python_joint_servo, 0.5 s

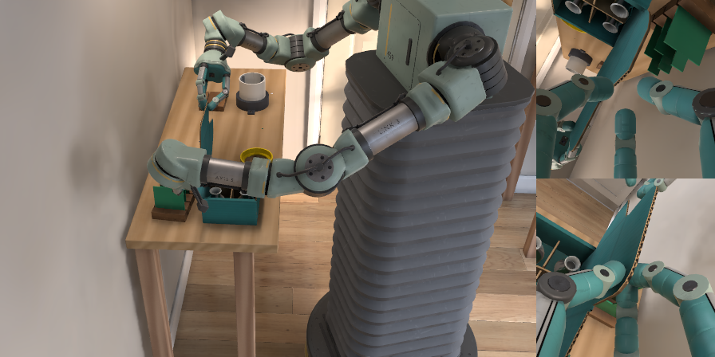R joints 30 37 -12 102 117 -93 67, 528 -176 273, 28 82 -50, 96 -26 12, 0, tips 0 -9 147, 6 5 146, -6 5 146. L joints 62 13 -44 47 129 -110 -77, 593 26 213, -21 -74 -64, 64 39 -66, 23, tips 0 19 147, 17 -10 146, -17 -10 146. Torso joints 485. Base. Camera 679 1188 1042, -18 -79 -59, -98 22 0
right.servo_j([0.521, 0.643, -0.207, 1.779, 2.047, -1.625, 1.163])
right.gripper.move(0.000)
right.move_thumb(0.000, -0.009, 0.147)
right.move_index(0.006, 0.005, 0.146)
right.move_middle(-0.006, 0.005, 0.146)
left.servo_j([1.086, 0.225, -0.769, 0.823, 2.258, -1.924, -1.352])
left.gripper.move(0.023)
left.move_thumb(0.000, 0.019, 0.147)
left.move_index(0.017, -0.010, 0.146)
left.move_middle(-0.017, -0.010, 0.146)
torso.move(0.485)
base.move(0.000, 0.000, 0.000)

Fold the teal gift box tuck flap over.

right.servo_j([0.288, 0.536, -0.023, 2.040, 1.777, -1.547, 0.764])
right.move_thumb(0.000, 0.002, 0.141)
right.move_index(-0.006, -0.004, 0.138)
right.move_middle(0.007, -0.004, 0.138)
left.servo_j([1.089, 0.222, -0.769, 0.811, 2.258, -1.926, -1.356])
left.move_thumb(0.000, 0.020, 0.147)
left.move_index(0.017, -0.010, 0.147)
left.move_middle(-0.017, -0.010, 0.147)
